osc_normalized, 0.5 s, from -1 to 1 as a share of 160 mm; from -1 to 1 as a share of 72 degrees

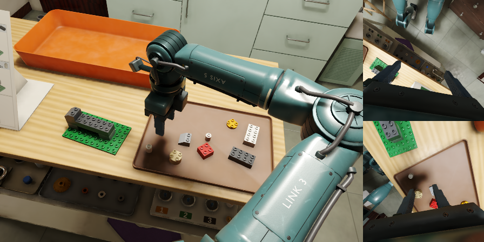R 444 -271 96, 0 0 -100, 82 -57 0, 45. L 332 119 217, 0 0 -100, 0 100 0, 110. Base. Camera 57 -202 589, 61 -17 -78, -19 -98 7

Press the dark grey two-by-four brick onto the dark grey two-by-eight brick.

[-0.279, -0.668, -0.040, -0.002, -0.002, -0.023, 0.17, 0.000, 0.000, 0.000, 0.000, 0.000, 0.000, -1.00, 0.000, 0.000, 0.000]
